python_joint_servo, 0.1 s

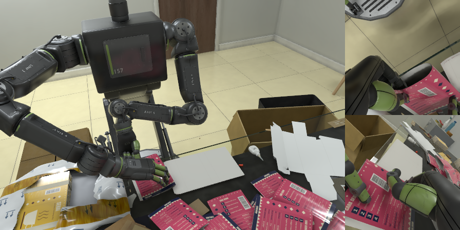R joints 93 34 -126 96 -28 24 103, 430 -40 19, -3 20 -98, 4 98 20, 7, tips 62 78 83, 21 101 126, 4 101 125, -13 96 122, -28 90 108. L joints 35 0 -82 110 2 -113 -93, 355 -54 13, 93 8 -35, 35 3 94, 0, tips 11 -40 125, 18 -49 125, 6 -45 64, -10 -42 56, -22 -42 51. Torso joints 312. Camera 962 -99 660, -78 22 -58, 31 95 -5
right.servo_j([1.626, 0.595, -2.191, 1.675, -0.496, 0.420, 1.792])
right.gripper.move(0.007)
right.move_thumb(0.062, 0.078, 0.083)
right.move_index(0.021, 0.101, 0.126)
right.move_middle(0.004, 0.101, 0.125)
right.move_ring(-0.013, 0.096, 0.122)
right.move_little(-0.028, 0.090, 0.108)
left.servo_j([0.614, 0.000, -1.437, 1.917, 0.041, -1.966, -1.621])
left.gripper.move(0.000)
left.move_thumb(0.011, -0.040, 0.125)
left.move_index(0.018, -0.049, 0.125)
left.move_middle(0.006, -0.045, 0.064)
left.move_ring(-0.010, -0.042, 0.056)
left.move_little(-0.022, -0.042, 0.051)
torso.move(0.312)

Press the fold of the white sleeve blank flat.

right.servo_j([1.612, 0.592, -2.190, 1.668, -0.498, 0.416, 1.784])
right.move_thumb(0.062, 0.079, 0.083)
right.move_index(0.021, 0.103, 0.125)
right.move_middle(0.004, 0.100, 0.125)
right.move_ring(-0.013, 0.097, 0.122)
right.move_little(-0.025, 0.090, 0.108)
left.servo_j([0.625, -0.001, -1.431, 1.933, 0.053, -1.980, -1.618])
left.gripper.move(0.002)
left.move_thumb(0.015, -0.032, 0.125)
left.move_index(0.015, -0.062, 0.126)
left.move_middle(0.006, -0.044, 0.073)
left.move_ring(-0.010, -0.041, 0.062)
left.move_little(-0.021, -0.040, 0.058)
